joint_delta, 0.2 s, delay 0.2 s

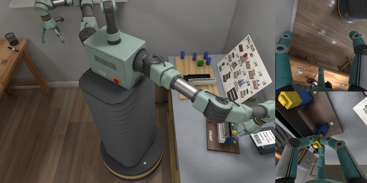R joints 82 107 -104 70 -106 109 -131, 110 -687 121, -15 33 -93, -60 -78 -18, 11, tips 0 -19 146, 4 3 145, -15 10 145. L joints 100 41 72 115 -61 -119 -28, 49 606 280, 0 0 -100, 0 -100 0, 142, tips 0 82 147, 71 -41 147, -71 -41 147. Torso joints 421. Base. Camera -608 -653 1170, 49 42 -77, 58 -81 -7

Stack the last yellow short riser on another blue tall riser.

R509510492523501476525489t500512494i492496495m513488491
